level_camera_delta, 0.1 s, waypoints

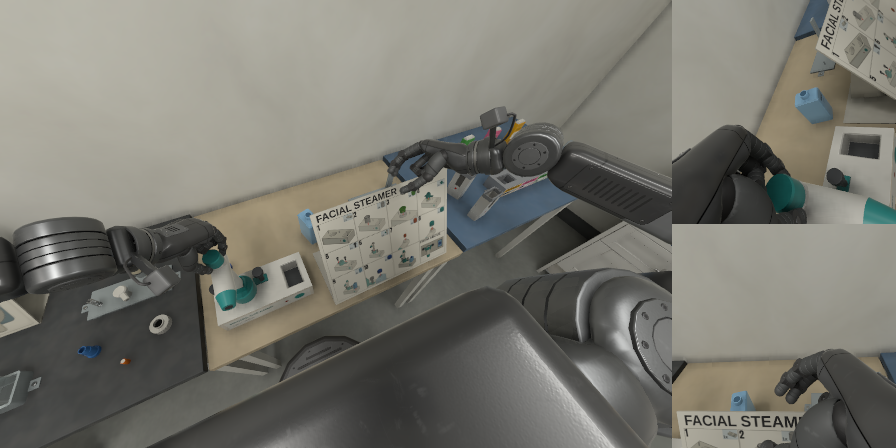R 142 346 370, -69 71 -16, -22 0 97, 44, tips 15 17 125, 24 76 126, 7 76 125, -10 40 66, -21 39 59. L -254 425 213, 0 100 0, -38 0 -92, 16, tips 16 -24 124, 16 -66 125, 7 -45 63, -10 -43 56, -22 -42 51. Base. Head -23 54. Camera 692, 0 81 58, 100 0 0

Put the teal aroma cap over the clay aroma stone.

R500500500501500499501t501500500i501500500m499501500r500500500l500500500 L499505500499499500484t503464486i506535484m500501500r501501501l501501501 B500500500 E500496
